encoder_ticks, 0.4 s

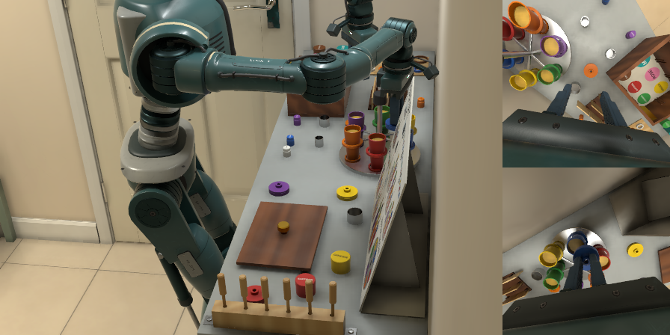R joints 89 20 -92 76 -90 88 -99, 532 -80 141, -1 0 -100, -44 -90 0, 15. L joints 95 35 -95 97 -86 88 -97, 472 135 168, -1 0 -100, -36 93 1, 54. Torso joints 455. Base. Camera 251 -1705 1009, -4 86 -52, 100 -1 -8
3056,2276,1004,2908,1024,3047,926,15,3124,2444,966,3150,1069,3044,942,54,455,0,0,2048

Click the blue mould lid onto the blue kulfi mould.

3039,2223,1001,2786,1011,3025,832,0,3124,2444,967,3150,1069,3043,942,54,455,0,0,2048
